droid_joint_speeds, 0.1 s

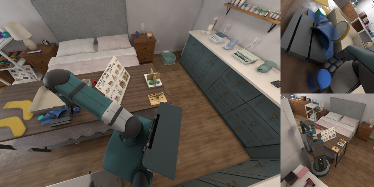R joints 5 51 102 -11 -12, 650 -44 862, 1 -12 -99, 100 8 0, 58, tips 15 11 124, 21 83 126, 4 83 125. Torso joints 707. Base. Head -70 55. Camera -35 105 1648, 20 -54 -82, -94 -34 0

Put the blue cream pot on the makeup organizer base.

[0.00, 0.02, -0.02, 0.00, 0.00, 0.39, 0.000, 0.000, 0.000, 0.000, 0.000, 0.000, 0.000, 0.000, 0.000, 0.000, 0.000, 0.000, 0.00, 0.00, 0.00]
